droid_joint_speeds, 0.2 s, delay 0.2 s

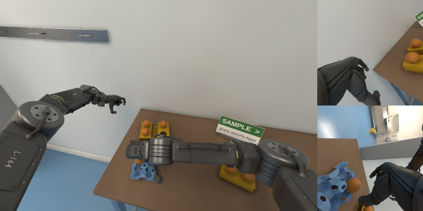R joints 73 16 -90 110 37 -54 1, 460 125 95, 57 2 -82, -4 100 0, 36, tips 13 6 105, 12 72 105, 5 37 62, -8 34 55, -18 33 50. L joints 93 28 -139 31 9 44 114, 727 285 110, 12 -27 -96, -84 48 -24, 38, tips 12 -5 96, 13 -74 97, 5 -37 63, -8 -34 56, -18 -33 50. Torso joints 732. Base. Camera 142 10 569, 81 8 -58, 10 -100 0

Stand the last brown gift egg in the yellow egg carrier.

[-0.12, -0.02, -0.05, -0.15, -0.11, 0.13, -0.04, 0.60, 0.000, -0.009, 0.000, 0.000, -0.002, 0.000, 0.000, 0.000, 0.006, -0.005, 0.000, -0.001, -0.001, 0.000, 0.005, 0.00, 0.00, 0.00, 0.00, 0.00, 0.00, 0.00, 0.53, 0.000, 0.000, 0.000, 0.000, 0.000, 0.000, 0.000, 0.000, 0.000, 0.000, 0.000, 0.000, 0.000, 0.000, 0.000, 0.000, 0.000, 0.000, 0.00]
